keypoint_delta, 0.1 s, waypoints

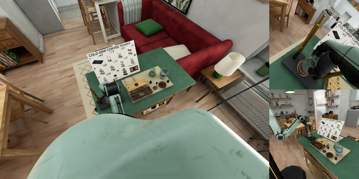R -211 712 373, 0 100 1, -60 0 80, 44, tips 19 24 148, 31 87 150, 8 87 150, -13 52 68. Camera 833, 0 86 50, 100 0 0

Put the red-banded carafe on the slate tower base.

R500512499492500513510500489t501512498i499493499m499495498r500500500
